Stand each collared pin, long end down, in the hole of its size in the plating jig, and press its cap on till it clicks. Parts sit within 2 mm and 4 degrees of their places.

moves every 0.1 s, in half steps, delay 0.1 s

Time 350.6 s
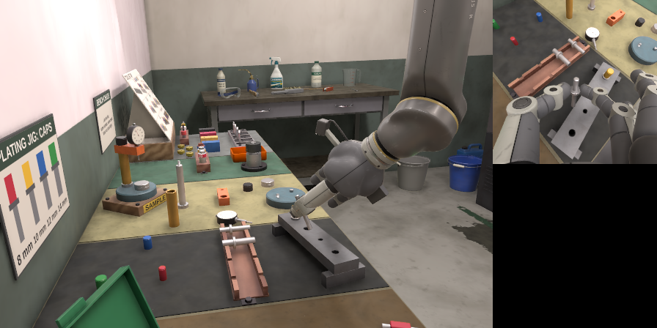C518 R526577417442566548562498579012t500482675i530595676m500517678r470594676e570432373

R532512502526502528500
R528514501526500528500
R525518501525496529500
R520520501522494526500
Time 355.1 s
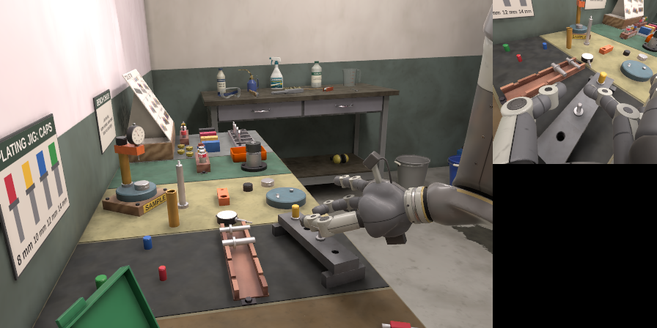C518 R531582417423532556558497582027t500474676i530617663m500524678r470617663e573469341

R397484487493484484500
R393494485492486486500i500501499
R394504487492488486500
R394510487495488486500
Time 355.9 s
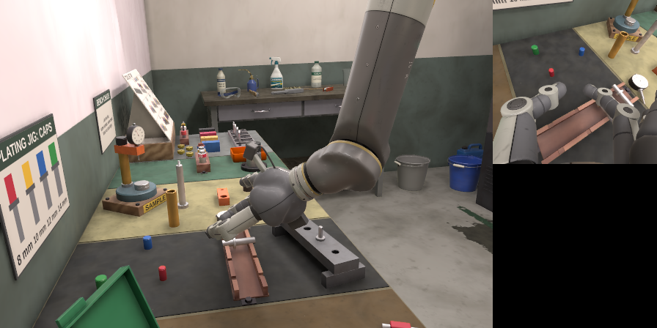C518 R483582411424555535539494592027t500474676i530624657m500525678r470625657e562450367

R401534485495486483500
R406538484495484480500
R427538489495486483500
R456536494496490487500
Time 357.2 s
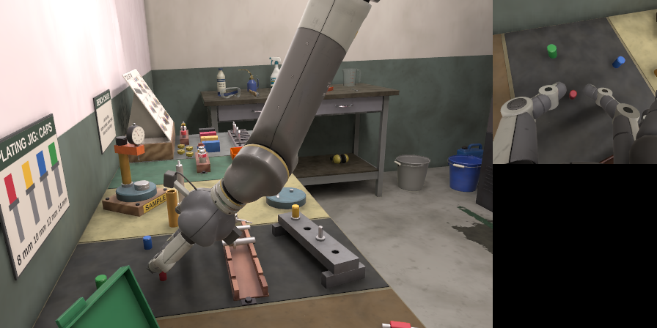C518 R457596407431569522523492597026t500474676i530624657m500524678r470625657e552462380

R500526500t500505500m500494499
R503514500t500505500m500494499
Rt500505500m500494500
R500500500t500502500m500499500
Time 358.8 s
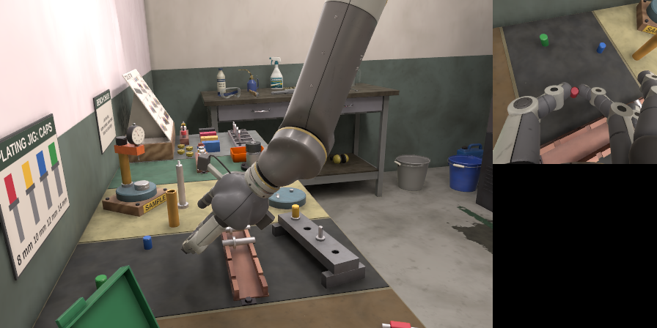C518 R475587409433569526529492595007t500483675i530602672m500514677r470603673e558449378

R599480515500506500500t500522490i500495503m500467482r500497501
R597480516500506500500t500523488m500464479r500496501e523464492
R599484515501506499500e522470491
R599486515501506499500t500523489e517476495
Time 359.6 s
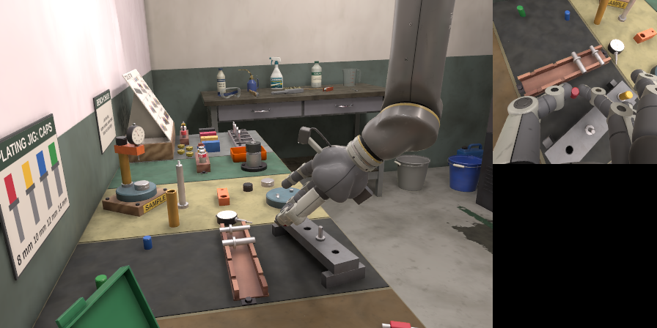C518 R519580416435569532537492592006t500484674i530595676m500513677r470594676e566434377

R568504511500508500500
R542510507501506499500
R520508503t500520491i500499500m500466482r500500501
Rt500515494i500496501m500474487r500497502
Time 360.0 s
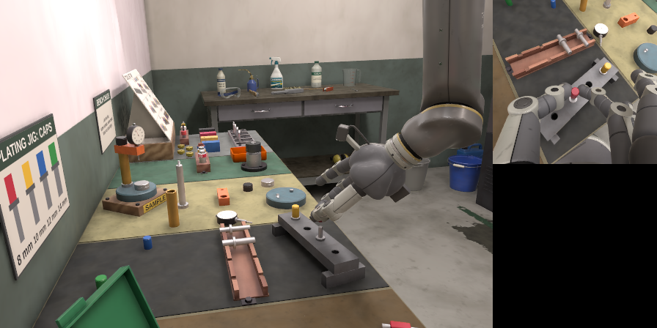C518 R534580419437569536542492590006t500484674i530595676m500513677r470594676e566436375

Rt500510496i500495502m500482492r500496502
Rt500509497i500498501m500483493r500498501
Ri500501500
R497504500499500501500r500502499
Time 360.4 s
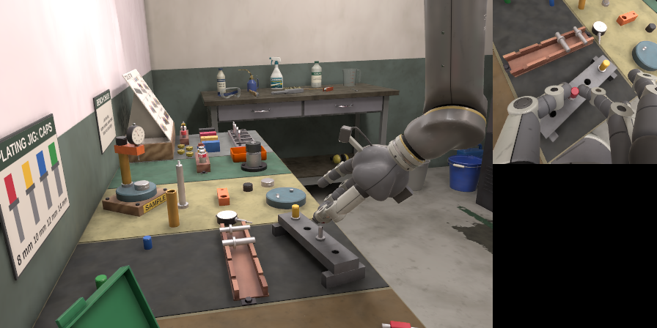C518 R535580419437569536543492590007t500483675i530591678m500514677r470591678e566436375

R496508501
R494510503499500501500
R496510501
R499510501499500501500i500502499r500501500
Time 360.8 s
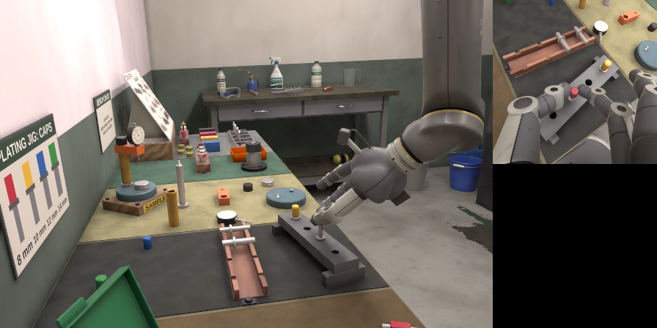C518 R534582419437569535543493590008t500483675i530593677m500513677r470593677e565438375

R501510501
R501510501
R500510500
R499510499
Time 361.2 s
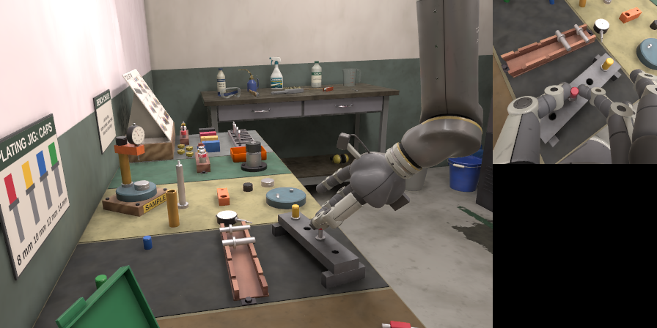C518 R534584419436569535543494590008t500483675i530594676m500513677r470594677e563441375

R500510500
R500512500
R500512500
R500510500
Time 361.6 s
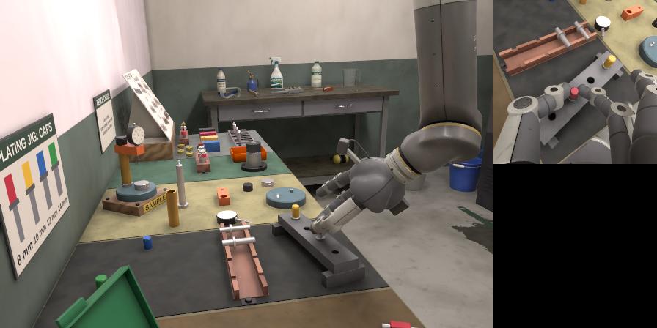C518 R534587419436569535543494590008t500483675i530594676m500513677r470594677e562444375

R500508500
R500510500
R500510500
R500512500t500512495m500481492
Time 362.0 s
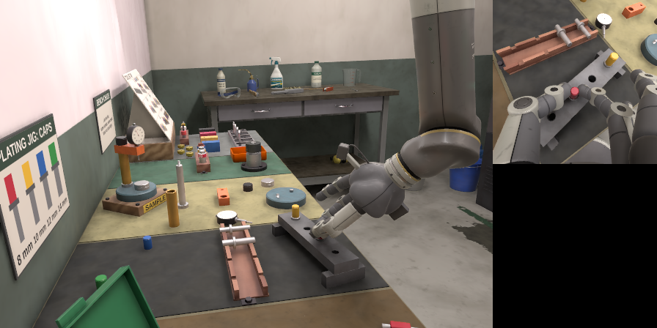C518 R534589419436569535543494590007t500483675i530594676m500513677r470594677e560446375

R500516500t500514494m500478489
R500500500500500500500t500516493m500474487
Rt500519492m500470485
hold
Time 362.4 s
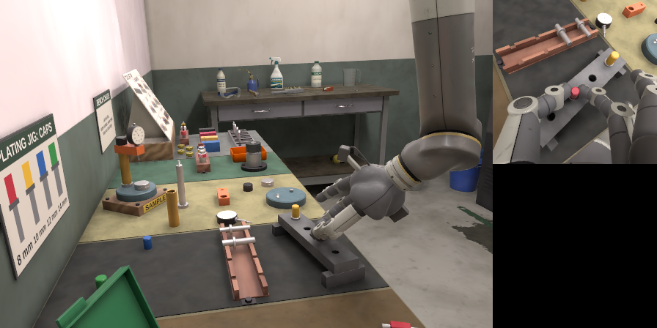C518 R534589419436568535543494590007t500484675i530594676m500514677r470594677e560447374

R500502500
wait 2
Rt500517492m500472486
Rt500508496m500486494
R500500500t500499500m500499500
Rt500498500m500501500
Rt500498500m500502500
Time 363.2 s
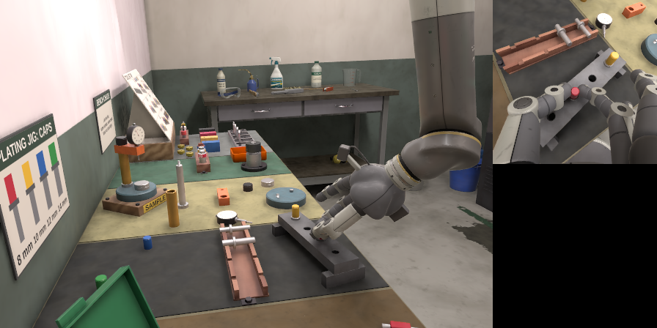C518 R534589419436568535543494590008t500483675i530594676m500514677r470594677e560447375

Rt500497500m500503500
Rt500494500i500510495m500506500r500510495
Rt500496500i500518490m500504500r500517491
R500486500t500489501i500520488m500510501r500520488
R500468500t500490501i500519488m500510501r500519487
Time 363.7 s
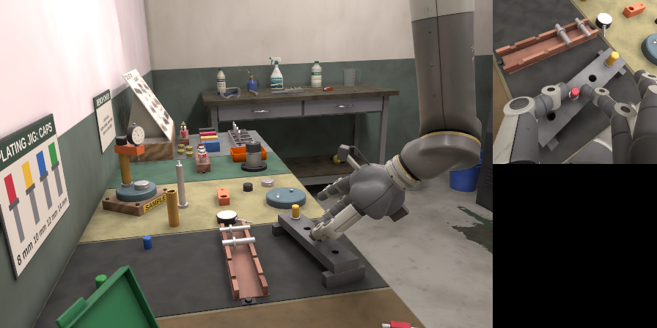C518 R534589419436569535543494590019t500478675i530602672m500520678r470602673e560447375

R494464503497496491500i500512491r500513490
R483470505494490481500i500509493m500505500r500510492
R470480509491486473500
R461488511490484469500i500504497
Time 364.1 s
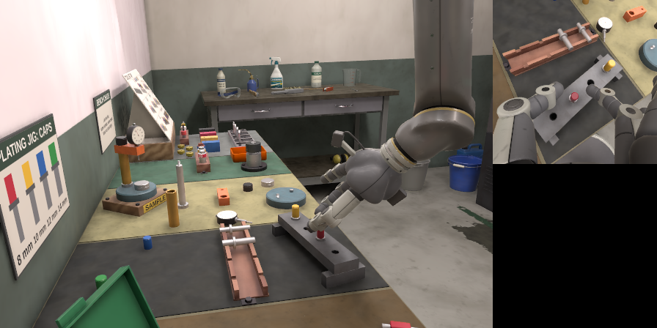C518 R533583419438572533540493591036t500469676i530620661m500529678r470620661e565435380

R454496513491484467500r500502498
R450500514493484466500
R443504515493484466500
R439508516495484466500
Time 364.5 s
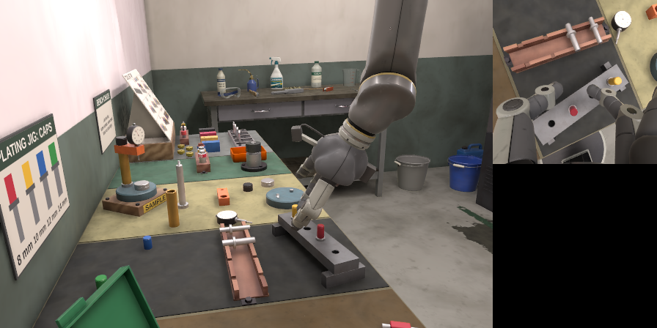C518 R523582421456588520526491596039t500468676i530625657m500530678r470624657e569425393

R436512516495484466500
R436514513497484465500
R437516515498486466500
R439520514500486467500
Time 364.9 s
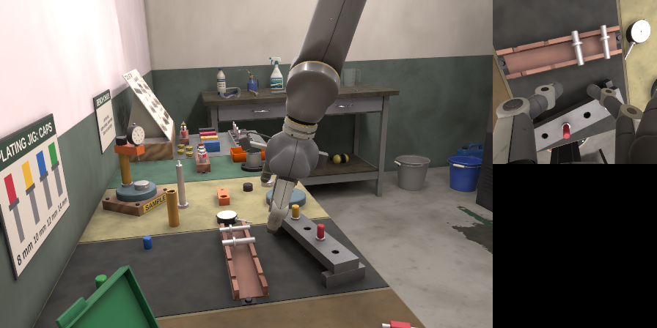C518 R509584425479597514510488599039t500468676i530625657m500530678r470625657e565429401

R440520512501486466500
R443520509503486465500
R450518508504486466500
R457518507505486468500
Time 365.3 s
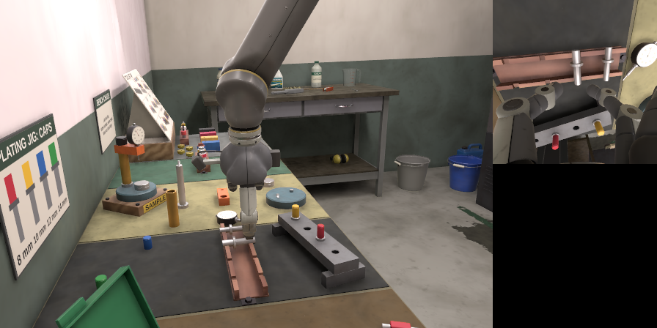C518 R496589428503599514495486599039t500468676i530625657m500530678r470625657e555444403

R469518505505488473500
R480516502505492479500
R489510500505496487500
R496504498502498496500
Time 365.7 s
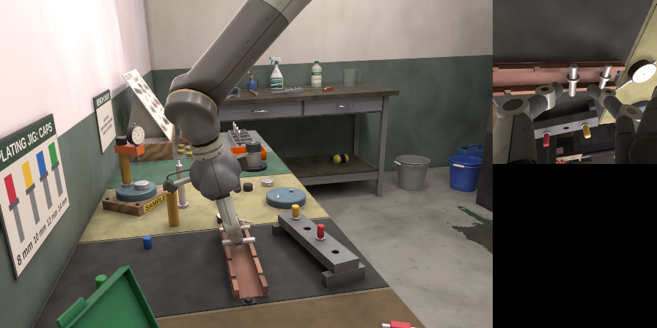C518 R490592429521596518484485598039t500468676i530625657m500530678r470625657e548463403

hold
hold
R500514500t500502500m500498500
R500528500t500505500m500495500
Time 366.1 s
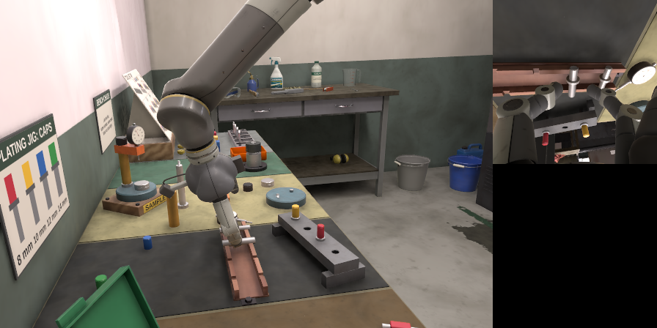C518 R489593429525595520482484597039t500468676i530625657m500530678r470625657e548466402

R500530500
R499522501t500505500m500495500
R500512500t500505500m500495500
R500504500t500505500m500495500
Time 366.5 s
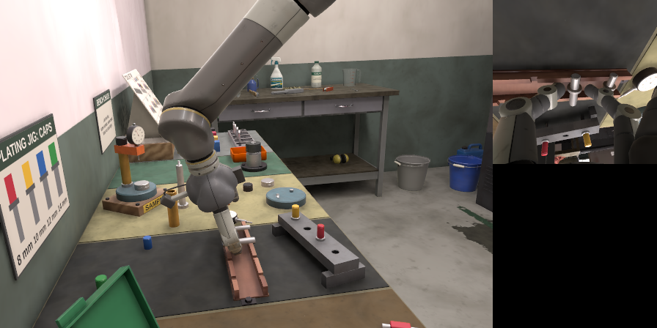C518 R489599429525595520482484597030t500473676i530625657m500525678r470625657e547470403

Rt500505500m500495500
Rt500505500m500495500
Rt500504499m500493498r500499501
Rt500514495i500497503m500478491r500494505
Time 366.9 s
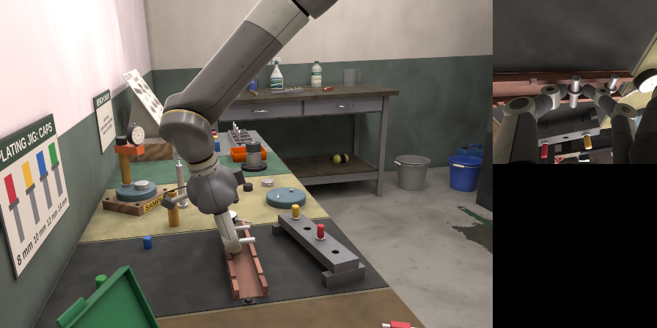C518 R489599429525595520482484597022t500476676i530625657m500522679r470625657e547471403

R500498500t500516493i500492507m500475488r500493506
R503484500498500504500t500512495i500491508m500482492r500492506e504474507
R506468500498502510500t500513495i500491507m500481493r500492506e511446509
R511466503497508520500t500515494i500491507m500478491r500492506
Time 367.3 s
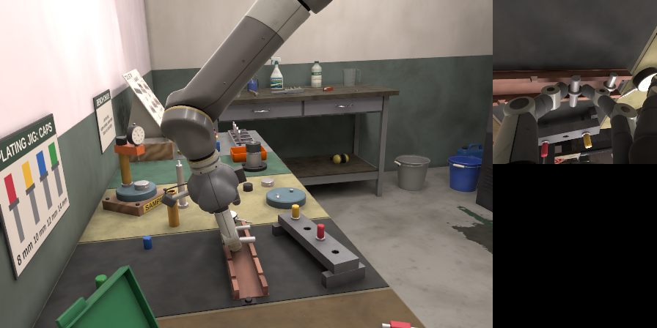C518 R489597429522596519483485597019t500477676i530617663m500520678r470617663e547468403

R520476503493512528500t500518493i500492505m500474489r500492505
R525480501493514534500t500520492i500493505m500470486r500492505
R530478500495514535500t500523491m500466484r500492505
R534478501496514534500t500525489i500495503m500463481r500492505
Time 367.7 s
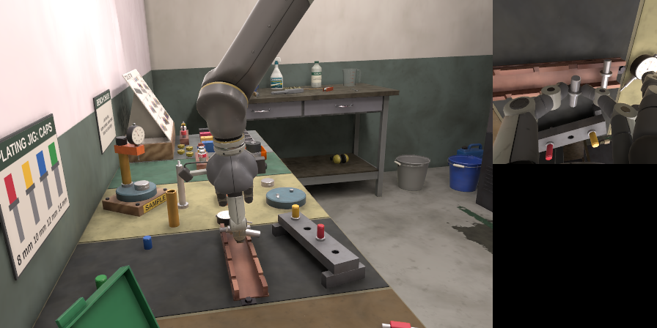C518 R493592429502599514495486599019t500478675i530608670m500520678r470608669e553450406

R538480503499514534500t500526488i500498501m500461479r500492505
R540480501499514534500r500491504
R541478500500514535500i500498501m500461480
R542480501502514534500
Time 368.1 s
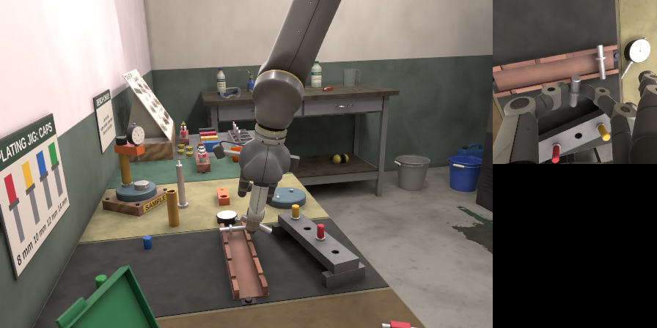C518 R501587429477596513510489599018t500478675i530605672m500520678r470598675e560435406

R542480501503514533500
R544482500505514534500i500497501r500499501
R544484500506514536500
R542484499507514534500i500497501
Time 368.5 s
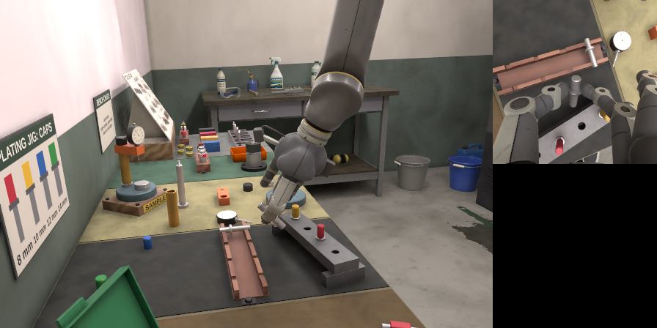C518 R511583430454587519524491597018t500478675i530602673m500520678r470595676e565428403

R541486500509514533500i500496502
R541490500510516534500i500495502e479532457
R540492498510516534500e473548451
R535494497512516533500
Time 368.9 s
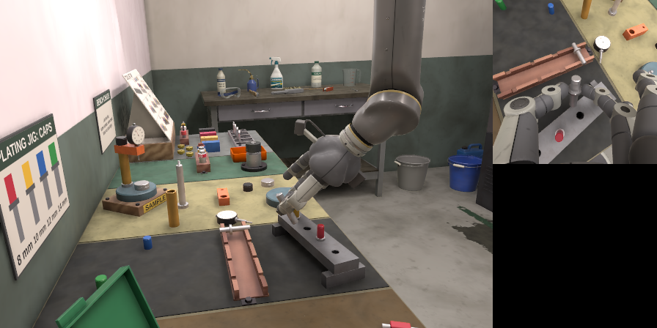C518 R520580430437571531537493593018t500478675i530597675m500520678r470595676e563431396

R533498497513516532500
R530502497516516532500
R526506498516516532500
R520512495516516532500
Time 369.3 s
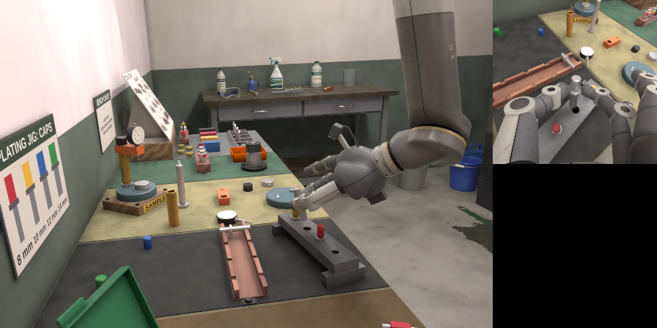C518 R527579430427551545550495587018t500478675i530595676m500520678r470595676e557446384

R517514495517516530500
R513520496516512526500
R509522497512510519500
R506514500
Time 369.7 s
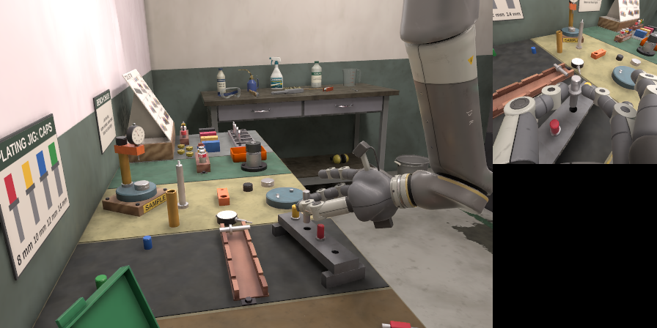C518 R530581430424530557559496581018t500478675i530595676m500520678r470595676e556467368

hold
hold
hold
R499502499
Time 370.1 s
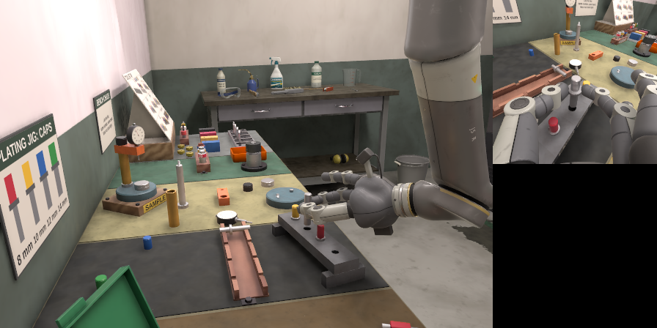C518 R531582430424527559561496580018t500478675i530595676m500520678r470595676e556472365

R500504500
R500508500496500498500
R500510500
R500510500499500499500
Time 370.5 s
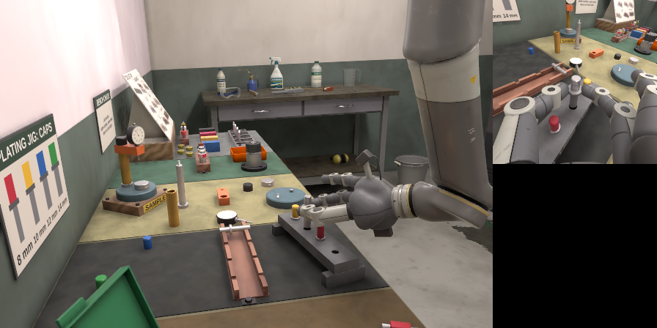C518 R531584430424529559561497579018t500478675i530595676m500520678r470595676e556472365

R499510499
R499510499
R500512500
R500512500
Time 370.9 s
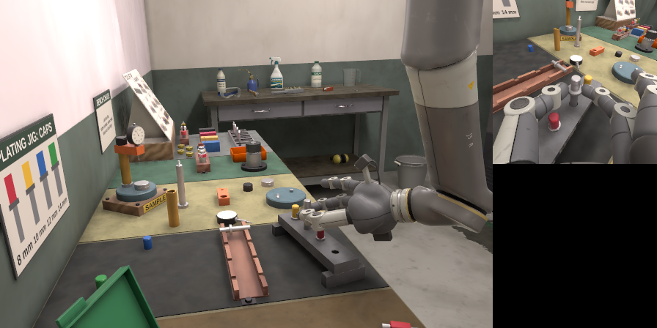C518 R531586430424529559561497579018t500478675i530595676m500520678r470595676e555474365

R500510500
R500510500
R500510500
R500512500e496512507
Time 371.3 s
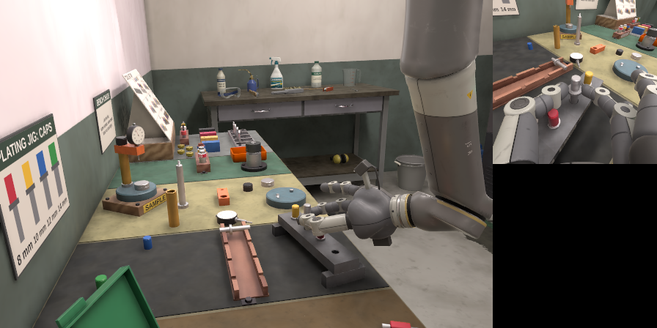C518 R531589430424529559561497579018t500478675i530595676m500520678r470595676e555477365

R500512500
R500514500
R503516500
R503514500
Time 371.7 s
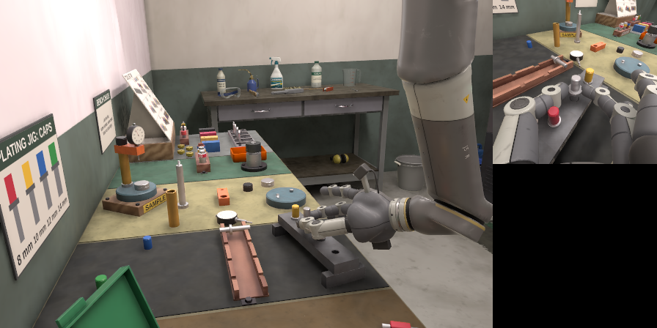C518 R531591430425530559561498579018t500479675i530595676m500520678r470595676e554478366

R500508500
R500500500500500500500
hold
R500500500503498500500
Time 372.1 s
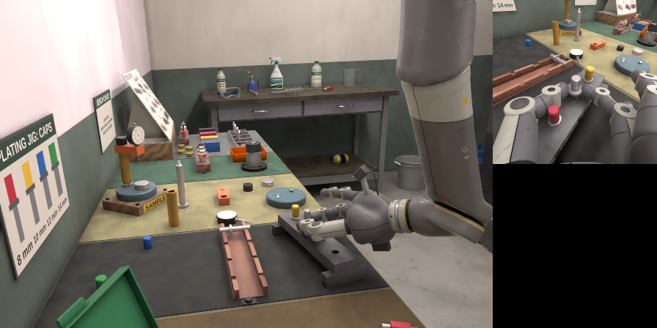C518 R531592430425530559562498579018t500479675i530595676m500520678r470595676e554479366

hold
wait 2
Rt500522491i500499500m500466484
R501500501t500509497m500485495
Rt500499500i500501500m500501500
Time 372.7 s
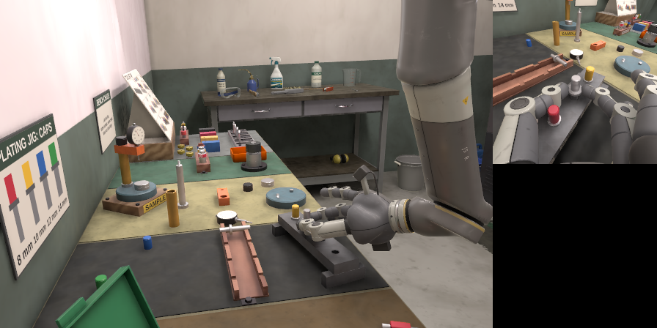C518 R531591430425530559561498579018t500479675i530595676m500520678r470595676e554479366

Rt500498500i500501500m500501500
Rt500497500m500502500
R500500500t500496500m500503500
Rt500495500i500512494m500505500r500512494
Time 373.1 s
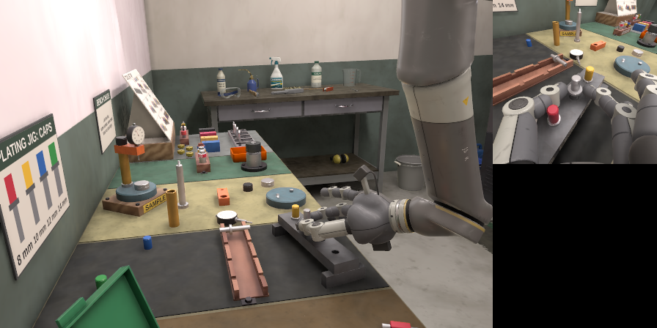C518 R531591430425530559561498579023t500476676i530596676m500522678r470595676e554479366

R500490500t500494500i500517491r500519489
R500472500t500496500i500517490r500520488
R490456498499494499500t500499500i500515490r500516489
R475444494497488494500i500512491r500512491
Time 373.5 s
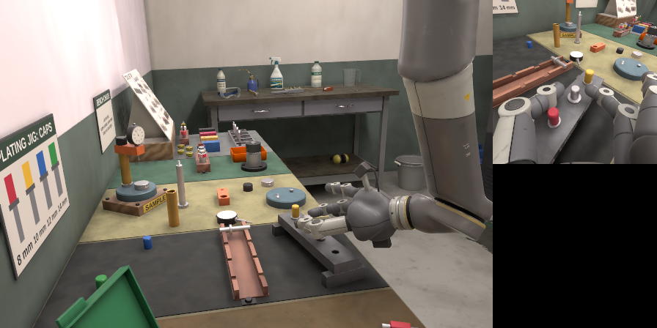C518 R531589430425530559561497579033t500470676i530610668m500527678r470610668e555476366

R451450488496484490500i500510492r500509493e501408542
R426464482495480489500i500506495r500506495e499412561
R410478477493478487500e504426557
R405488474495480489500
